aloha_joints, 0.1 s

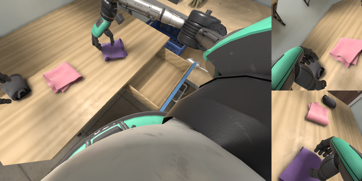R joints 65 36 -61 78 -93 75 129, 543 -131 870, -2 -13 -99, 12 98 -13, 47, tips 15 16 124, 21 78 126, 4 78 125, -13 79 122, -27 81 109. L joints 68 94 -74 139 47 -48 53, 425 266 954, 14 -2 -99, -98 16 -15, 62, tips 15 -9 125, 21 -86 126, 4 -86 126, -13 -86 122, -28 -88 109. Torso joints 265. Base. Head -30 62. Camera 98 -31 1294, 31 -24 -92, -50 -87 5
[1.179, 1.634, -1.284, 2.426, 0.817, -0.833, 0.931, 0.65, 0.015, -0.009, 0.125, 0.021, -0.086, 0.126, 0.004, -0.086, 0.126, -0.013, -0.086, 0.122, -0.028, -0.088, 0.109, 1.137, 0.633, -1.061, 1.355, -1.626, 1.304, 2.251, 0.49, 0.015, 0.016, 0.124, 0.021, 0.078, 0.126, 0.004, 0.078, 0.125, -0.013, 0.079, 0.122, -0.027, 0.081, 0.109, 0.265, 0.000, 0.000, 0.000, -0.523, 1.082]

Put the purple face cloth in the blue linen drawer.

[1.179, 1.635, -1.284, 2.426, 0.818, -0.833, 0.931, 0.65, 0.015, -0.009, 0.125, 0.021, -0.086, 0.126, 0.004, -0.086, 0.126, -0.013, -0.086, 0.122, -0.027, -0.088, 0.109, 1.141, 0.623, -1.067, 1.347, -1.638, 1.301, 2.251, 0.49, 0.015, 0.016, 0.124, 0.021, 0.078, 0.126, 0.004, 0.078, 0.125, -0.013, 0.078, 0.122, -0.027, 0.081, 0.109, 0.265, 0.000, 0.000, 0.000, -0.521, 1.079]
